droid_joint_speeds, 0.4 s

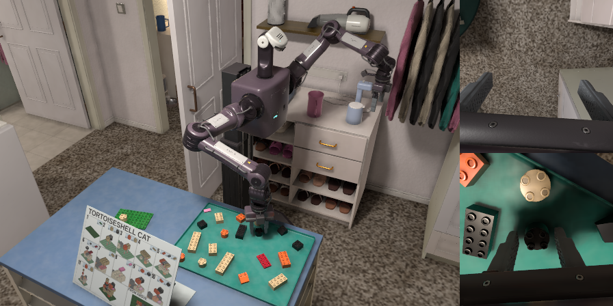R joints 42 100 -62 109 -70 2 152, 313 -481 866, 0 0 -100, 78 63 0, 46. L joints -29 147 32 89 -78 47 125, 492 322 1138, 0 0 -100, 0 100 0, 110. Torso joints 707. Base. Camera 883 -1459 2036, -48 67 -57, 82 57 -3

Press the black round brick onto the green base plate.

[0.00, -0.01, 0.00, -0.01, 0.01, -0.01, 0.00, 0.95, 0.00, 0.00, 0.00, 0.00, 0.00, 0.00, 0.00, 0.00, 0.000, 0.000, 0.000, 0.000]
